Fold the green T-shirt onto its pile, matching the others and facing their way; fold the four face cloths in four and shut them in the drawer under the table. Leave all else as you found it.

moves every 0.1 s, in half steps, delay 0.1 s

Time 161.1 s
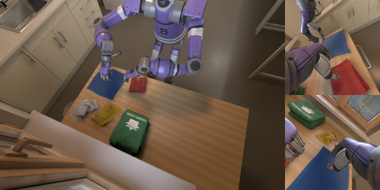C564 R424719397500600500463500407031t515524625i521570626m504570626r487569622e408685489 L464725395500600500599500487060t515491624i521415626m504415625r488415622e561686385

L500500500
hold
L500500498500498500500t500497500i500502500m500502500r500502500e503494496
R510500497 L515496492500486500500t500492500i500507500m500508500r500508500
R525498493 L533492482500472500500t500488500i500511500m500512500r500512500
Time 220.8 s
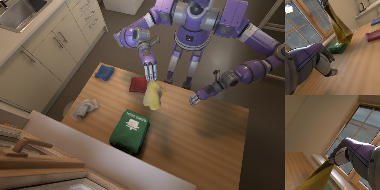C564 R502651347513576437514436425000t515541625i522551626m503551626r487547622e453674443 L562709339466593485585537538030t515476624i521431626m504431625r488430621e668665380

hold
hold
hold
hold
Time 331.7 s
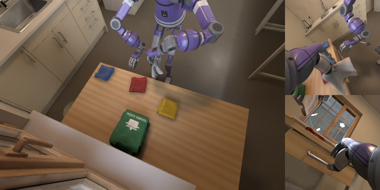C564 R460763446467558425477418447030t515524625i521569625m504569625r488570622e431706519 L504704416500600500594500467003t515468625i522449626m503451626r488453621e594666430

hold
hold
hold
hold
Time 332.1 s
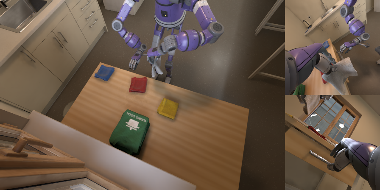C564 R460764445467557425477418448030t515524625i521569625m504569625r488570622e432707518 L504704416500600500594500467003t515468625i522449626m503451626r488453621e594666430

hold
R498500500
hold
hold
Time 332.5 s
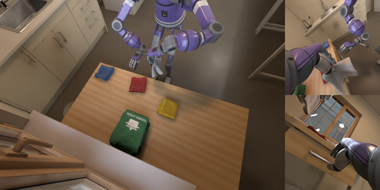C564 R460764445467557425477418447030t515524625i521569625m504569625r488570622e432707518 L504704416500600500594500467003t515468625i522449626m503451626r488453621e594666430

hold
hold
hold
R498508486
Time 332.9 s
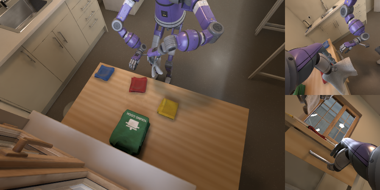C564 R460764445467557425477418447030t515524625i521569625m504569625r488570622e432707518 L504704416500600500594500467003t515468625i522449626m503451626r488453621e594666430

R494516471
R493520465
R494520467
R494516473
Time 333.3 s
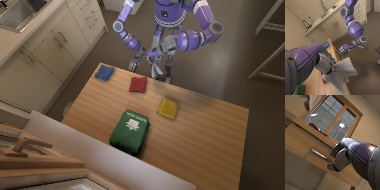C564 R459768438467557425477418448030t515524625i521569625m504569625r488570622e436709515 L504704416500600500594500467003t515468625i522449626m503451626r488453621e594666430

R495514479
R494514483e512502486
R494512485
R493506489
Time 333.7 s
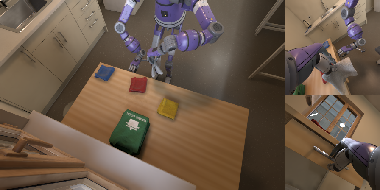C564 R458771434467557425477418448030t515524625i521569625m504569625r488570622e438709513 L504703416500600500594500467003t515468625i522449626m503451626r488453621e594666430

R499502496
hold
hold
Rt500503500i500498500m500498500r500497500
Rt500506500i500495500m500495500r500494500
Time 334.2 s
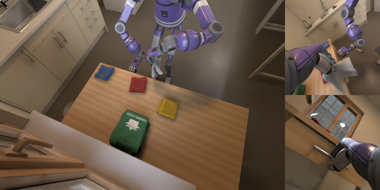C564 R457772433467557425477418447030t515525625i521569625m504569625r488569622e439709513 L504704416500600500594500467003t515468625i522449626m503451626r488453621e594666430

Ri500495500m500495500
Rt500505500i500495500m500495500r500494500
Rt500504500i500495500m500495500r500494500
Rt500505500i500495500m500495500r500494500
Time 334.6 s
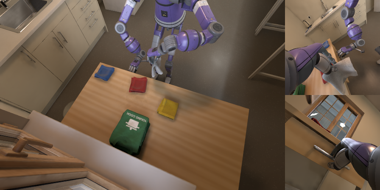C564 R457772433467557425477418447018t515530625i521564626m504564625r488563622e439709513 L504704416500600500594500467003t515468625i522449626m503451626r488453621e594666430

Rt500505500i500494500m500495500r500494499
Rt500505500i500494500m500495500r500499499
Rt500505500i500494500m500494500
Rt500505500i500497500m500494500
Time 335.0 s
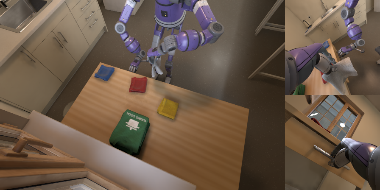C564 R457771433467557425477418447005t515537625i521557626m504557626r488559622e438709512 L504704416500600500594500467003t515468625i522449626m503451626r488453621e594666430

Rt500505500i500499499m500499499
Rt501514495i499489496m500496497r500498499
Rt504529485i499479491m501491495r500495498
Rt506540473i498472485m501486492r501493497
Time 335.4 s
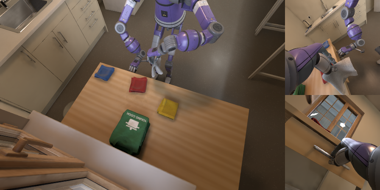C564 R457772433467558425477418447000t515541625i521556626m504555625r488560622e438709512 L504704416500600500594500467003t515468625i522449626m503451626r488453621e594666430

Rt506538475m501487493
Ri501473486m501489494r501494498
R505494507t506535478
R507496509m501491495
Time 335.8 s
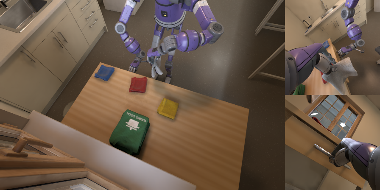C564 R457772433467558425477418447000t516545622i521554625m504551624r488557621e439710512 L504704416500600500594500467003t515468625i522449626m503451626r488453621e594666430

R510496516
R511496520
R513496524
R515496526
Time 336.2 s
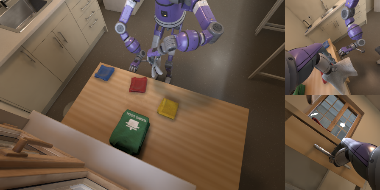C564 R458772435467558425477418447000t516545622i521554625m504551624r488557621e439710513 L504704416500600500594500467003t515468625i522449626m503451626r488453621e594666430

R516496528
R516496528
R516496528
R516496530
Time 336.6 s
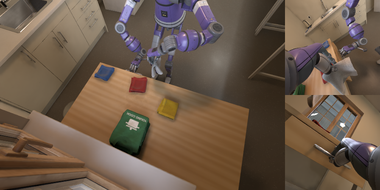C564 R459772439467558425477418447000t516545622i521554625m504551624r488557621e438711516 L504704416500600500594500467003t515468625i522449626m503451626r488453621e594666430

R515496524
hold
Rt505535478m501491495r500494497
hold
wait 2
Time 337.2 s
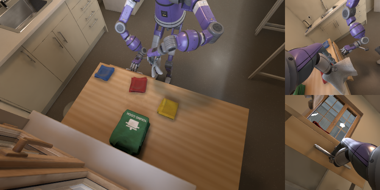C564 R460772442467558425477418447000t516545622i521554625m504551624r488557621e438711517 L504704416500600500594500467003t515468625i522449626m503451626r488453621e594666430

hold
hold
hold
hold
hold
hold
Rt504534479i498473486m501492496r501494497
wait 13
Ri498472485m499492496r501493497
hold
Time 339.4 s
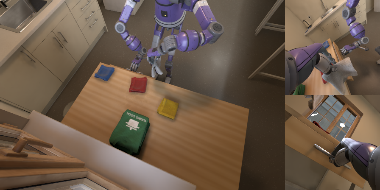C564 R460772442467558425477418447000t516545622i521554625m505551624r488557621e438711517 L504704416500600500594500467003t515468625i522449626m503451626r488453621e594666430

R510496517
R518496533500500500500e497500506
R522496543502500500500
R522496543504500499500
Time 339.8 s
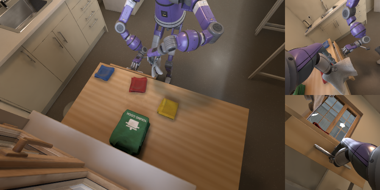C564 R462772446467558426477419447000t515545622i521554625m504550624r488557621e437711518 L504704416500600500594500467003t515468625i522449626m503451626r488453621e594666430

R522496545
R522496545502500498500
R522498547
R522498545502500498500e500510530
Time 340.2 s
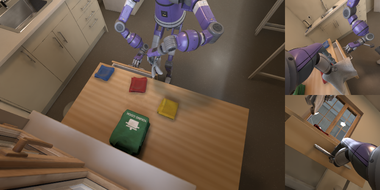C564 R466772454468560427476420445000t515545622i521554625m504550624r488557621e437712522 L504704416500600500594500467003t515468625i522449626m503451626r488453621e594666430

R522498547504500499500e497510534
R522498547506500499500
R522496547506502499500
R522496547506502499500e501508538
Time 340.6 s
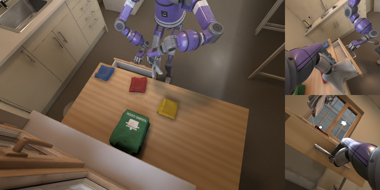C564 R469773462469564430474423442000t515545622i521554625m504550624r488557621e436713527 L504704416500600500594500467003t515468625i522449626m503451626r488453621e594666430

R521496549506500497500e500508542
R523496550505500497500e500506532
R521496549505500497500e501504522
R521496549506500497500e502504529
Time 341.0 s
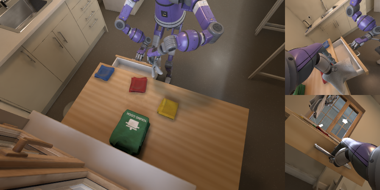C564 R473773471470567432472426439000t515545622i521553625m504550624r488557621e436714534 L504704416500600500594500467003t515468625i522449626m503451626r488453621e594666430

R521496549506500499500e503506539
R523496552506500499500e505506539
R517496539504500499500
R509496521
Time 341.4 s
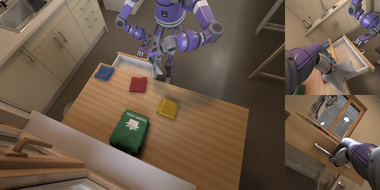C564 R477773479471570435472429435000t515545622i521553625m504550624r488556620e436715540 L504703416500600500594500467003t515468625i522449626m503451626r488453621e594666430

hold
hold
hold
Rt504533480m501494497
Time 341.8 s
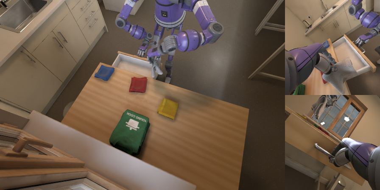C564 R477773479471571435472429435000t515545622i521553625m504550624r488556620e436715540 L504704416500600500594500467003t515468625i522449626m503451626r488453621e594666430

hold
hold
hold
hold
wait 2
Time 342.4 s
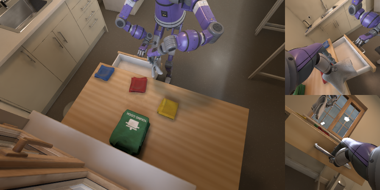C564 R477773479472571435472429435000t515545623i521553625m505550624r488556620e436715540 L504704416500600500594500467003t515468625i522449626m503451626r488453621e594666430

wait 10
Rt504533481i497472484r500493496
hold
hold
hold
hold
hold
R511496524502500500500
R515496536504500499500
R514496532e505504525
hold
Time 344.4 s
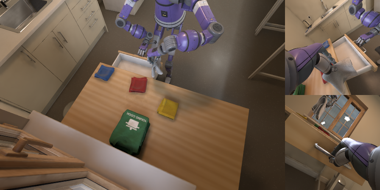C564 R478773482472572436471430434000t515545623i521553625m505550624r488556620e436715542 L504704416500600500594500467003t515468625i522449626m503451626r488453621e594666430

hold
hold
R509496523502502500500
R515496534502502498500
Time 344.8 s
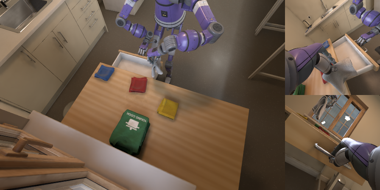C564 R478773484472572436471431434000t515545623i521553625m505550624r488556620e437716544 L504704416500600500594500467003t515468625i522449626m503451626r488453621e594666430

R514496530e505504523
R508496517502500500500
hold
hold
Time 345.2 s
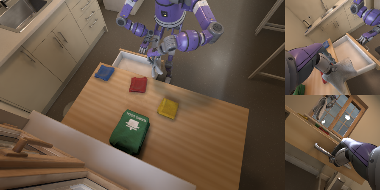C564 R480773487473573438470432433000t515545623i521553625m505550624r488556620e437716547 L504704416500600500594500467003t515468625i522449626m503451626r488453621e594666430

R509496523
R515496536502500498500
R514496532e505500525
hold
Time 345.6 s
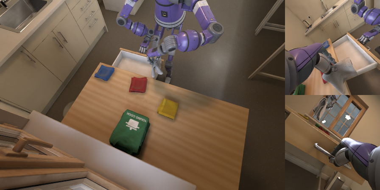C564 R482773491473574438470433432000t515545623i521553625m505550624r488556620e438716549 L504704416500600500594500467003t515468625i522449626m503451626r488453621e594666430

hold
hold
R509496521502502500500
R515496534504502499500
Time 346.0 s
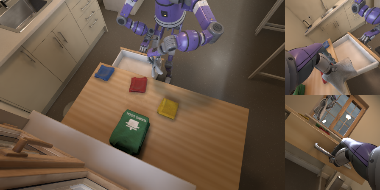C564 R482773491473574438470433432000t515545623i521553625m505550624r488556620e439717550 L504704416500600500594500467003t515468625i522449626m503451626r488453621e594666430

R514496532e505500525
hold
R503496508
hold
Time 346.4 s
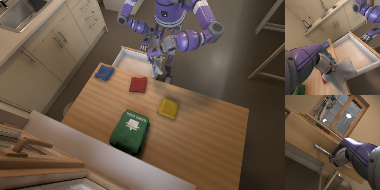C564 R483773495474575440469434431000t515545623i521553625m505550624r488556620e439717553 L504704416500600500594500467003t515468625i522449626m503451626r488453621e594666430

R503496508
R507496521502500500500
R513496534504500499500
R514496532
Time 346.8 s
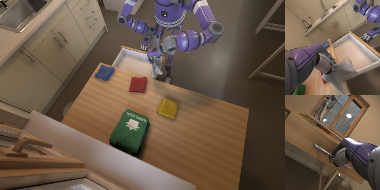C564 R484773498474576441469436430000t515545623i522553625m505550624r488556620e439717554 L504704416500600500594500467003t515468625i522449626m503451626r488453621e594666430

hold
hold
hold
R509496523502500500500e505500519
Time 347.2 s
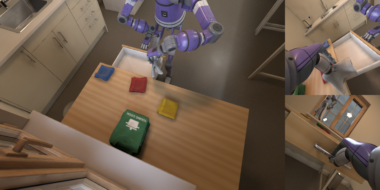C564 R485773499474577441469436430000t515545623i521553625m505550624r488556620e440717555 L504704416500600500594500467003t515468625i522449626m503451626r488453621e594666430

R515496536e509498534
R512494532502500498500e508498527
hold
R503496508
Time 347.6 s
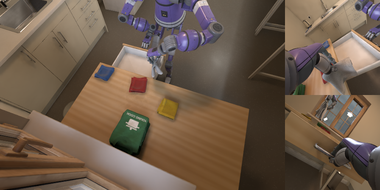C564 R487773503475578442468437429000t515545623i522553625m505550624r488556620e441716559 L504704416500600500594500467003t515468625i522449626m503451626r488453621e594666430

hold
R503496510i497471484r501494497
R509496523502500500500
R513494534504500501500
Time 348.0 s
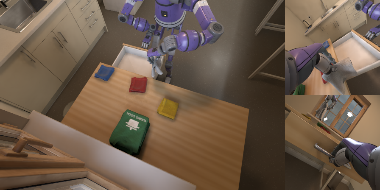C564 R487773504475578442468437429000t515545623i521553625m505550624r488556620e441716560 L504704416500600500594500467003t515468625i522449626m503451626r488453621e594666430

R512494530
hold
hold
R503496508
hold
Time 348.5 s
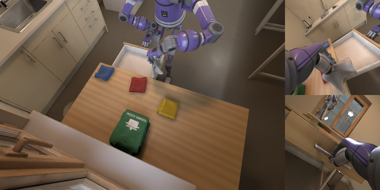C564 R488773507475579443468438428000t515545623i521553625m505550624r488556620e442717561 L504704416500600500594500467003t515468625i522449626m503451626r488453621e594666430

hold
hold
hold
hold
hold
hold
hold
hold
hold
Ri497470483
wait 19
Rt504533481i497470482m500495498
hold
hold
hold
hold
hold
hold
hold
hold
hold
hold
hold
Ri497470482r500495498
hold
hold
hold
hold
R501498506t504530483i497473485
R501498504t501514494i499487494m500498499r500498499
R501498504t500499500i499500500m500501500r500501500
Rt500499500i499501500
Rt500499500i499501500m500502500r500502500
R499500504500500500500t500498500i500501499m500502500r500502500
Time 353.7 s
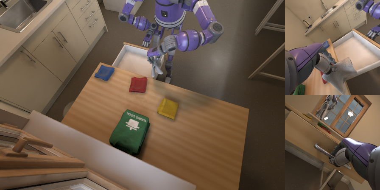C564 R488773507475579443468438428000t515543623i521555626m504551625r487558620e442717561 L504704416500600500594500467003t515468625i522449626m503451626r488453621e594666430

R493500505497496495500t500496500i500502499m500504500r500504500
R487498508495492489500t500489501i500509499m500512500r500508500
R480496511496488487500t500488501i500512500m500515500r500512501
R476494515494484487500i500509500m500510500r500508501
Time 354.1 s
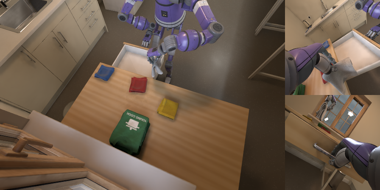C564 R487772508482579441468438428010t515535624i521561625m504560625r487565620e437713562 L504704416500600500594500467003t515468625i522449626m503451626r488453621e594666430

R477486519494480487500t500495500i500502500m500503500r500502501
R477476523494476487500i500499500r500498500
R478460527496476487500r500496500
R478448525495478489500
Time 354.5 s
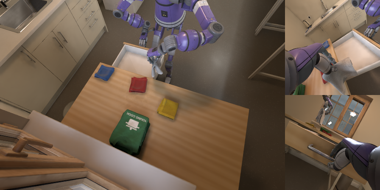C564 R482768512499577436474438426023t515528624i521566625m504566625r487569621e427702564 L504704416500600500594500467003t515468625i522449626m503451626r488453621e594666430

R478442513495486495500
R475440503492492501500e467448506
R476440497492494503500
R475440492491494505500
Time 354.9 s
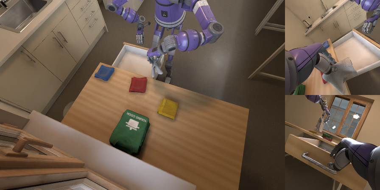C564 R478755515507574433480436426023t515528624i521566625m504566625r487566621e419690567 L504703416500600500594500467003t515468625i522449626m503451626r488453621e594665430

R469448476493494505500
R459458458493496505500
R455462449495496505500
R457462450495494505500
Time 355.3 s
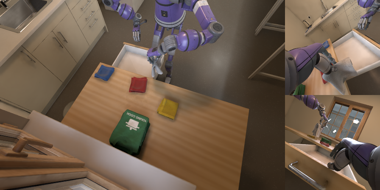C564 R470745508507571430485432428023t515528624i521566625m504566625r487566621e414678568 L504704416500600500594500467003t515468625i522449626m503451626r488453621e594666430

R457462448495494505500
R460466454495496503500
R474476470
hold
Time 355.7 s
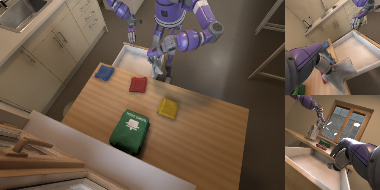C564 R462737498508570429490430430023t515528624i521566625m504566625r487566621e412669569 L504704416500600500594500467003t515468625i522449626m503451626r488453621e594666430

R498500500500500502500
hold
hold
hold
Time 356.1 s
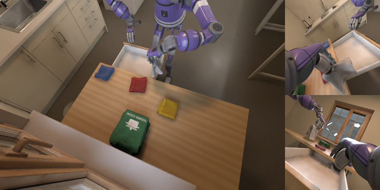C564 R461736497507570429491429430023t515528624i521566625m504566625r487566621e412668570 L504704416500600500594500467003t515468625i522449626m503451626r488453621e594666430

hold
hold
hold
hold
hold
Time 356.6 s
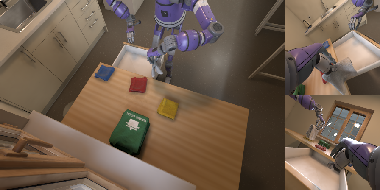C564 R461736497507570429491429430023t515528624i521566625m504566625r487566621e412668570 L504704416500600500594500467003t515468625i522449626m503451626r488453621e594666430

hold
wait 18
L487508524497494490500
L475516551493490479500
L467518560492488473500
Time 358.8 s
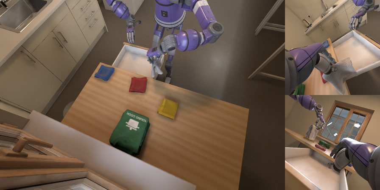C564 R461736497507570429491429430023t515528624i521566625m504566625r487566621e412668570 L502705419505600499595495469003t515468625i522449626m503451626r488453621e591665429

L468518558492488473500
L469522550491498475500
L470526542491508475500
L470530540491514475500
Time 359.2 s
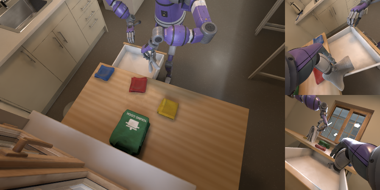C564 R461736497507570429491429430023t515528624i521566625m504566625r487566621e412668570 L496709431525596492593474474003t515468625i522450626m503451626r488453621e577662427

L468532538491514475500
L472546530491510475500
L475562521491508475500e428510508
L479570517491508477500e432514513
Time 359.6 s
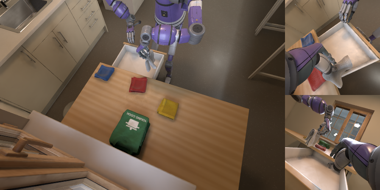C564 R461736497507570429491429430023t515528624i521566625m504566625r487566621e412668570 L491718438542589484583455469003t515469625i522450626m503452626r488453621e560664428

L480566515491508479500
L488540511494504487500
hold
L500500500
